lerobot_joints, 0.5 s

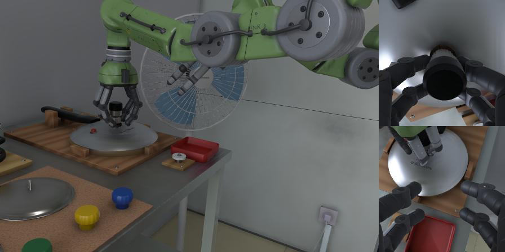R joints -29 -49 73 94 146 94 -110, 463 -14 164, 60 22 -77, 35 -94 0, 44, tips 18 -30 147, 18 29 147, -18 29 147, -18 -30 146. L joints -13 12 54 35 136 126 -149, 579 86 64, 0 0 -100, -46 -89 0, 24, tips 18 20 146, 18 -19 146, -18 -19 146, -18 19 146. Torso joints 758. Base. Camera 38 738 321, 44 -85 -30, -88 -48 8
{"right_j1.pos": -29.3, "right_j2.pos": -48.6, "right_j3.pos": 73.4, "right_j4.pos": 93.7, "right_j5.pos": 145.7, "right_j6.pos": 94.4, "right_j7.pos": -110.4, "right_grip.pos": 35, "right_thumb_x.pos": 18.4, "right_thumb_y.pos": -30.3, "right_thumb_z.pos": 146.6, "right_index_x.pos": 18.4, "right_index_y.pos": 29.4, "right_index_z.pos": 146.6, "right_middle_x.pos": -18.4, "right_middle_y.pos": 29.4, "right_middle_z.pos": 146.6, "right_ring_x.pos": -18.4, "right_ring_y.pos": -29.8, "right_ring_z.pos": 146.5, "left_j1.pos": -12.6, "left_j2.pos": 12.0, "left_j3.pos": 54.2, "left_j4.pos": 34.9, "left_j5.pos": 135.6, "left_j6.pos": 126.2, "left_j7.pos": -149.3, "left_grip.pos": 19, "left_thumb_x.pos": 18.4, "left_thumb_y.pos": 20.3, "left_thumb_z.pos": 146.4, "left_index_x.pos": 18.4, "left_index_y.pos": -19.5, "left_index_z.pos": 146.1, "left_middle_x.pos": -18.4, "left_middle_y.pos": -19.2, "left_middle_z.pos": 145.8, "left_ring_x.pos": -18.4, "left_ring_y.pos": 19.4, "left_ring_z.pos": 145.9, "t1.pos": 758.1, "forward.pos": 0.0, "left.pos": 0.0, "turn_left.pos": 0.0}

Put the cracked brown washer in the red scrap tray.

{"right_j1.pos": -29.3, "right_j2.pos": -47.3, "right_j3.pos": 71.2, "right_j4.pos": 94.8, "right_j5.pos": 145.6, "right_j6.pos": 94.6, "right_j7.pos": -110.5, "right_grip.pos": 35, "right_thumb_x.pos": 18.4, "right_thumb_y.pos": -30.1, "right_thumb_z.pos": 146.6, "right_index_x.pos": 18.4, "right_index_y.pos": 29.7, "right_index_z.pos": 146.7, "right_middle_x.pos": -18.4, "right_middle_y.pos": 29.7, "right_middle_z.pos": 146.7, "right_ring_x.pos": -18.4, "right_ring_y.pos": -29.5, "right_ring_z.pos": 146.7, "left_j1.pos": -14.0, "left_j2.pos": 12.7, "left_j3.pos": 51.0, "left_j4.pos": 38.1, "left_j5.pos": 135.0, "left_j6.pos": 126.9, "left_j7.pos": -106.9, "left_grip.pos": 3, "left_thumb_x.pos": 18.3, "left_thumb_y.pos": -16.1, "left_thumb_z.pos": 126.1, "left_index_x.pos": 18.4, "left_index_y.pos": 28.7, "left_index_z.pos": 113.1, "left_middle_x.pos": -18.4, "left_middle_y.pos": 26.2, "left_middle_z.pos": 119.2, "left_ring_x.pos": -18.4, "left_ring_y.pos": -26.1, "left_ring_z.pos": 117.8, "t1.pos": 761.7, "forward.pos": 0.1, "left.pos": 0.0, "turn_left.pos": 0.0}
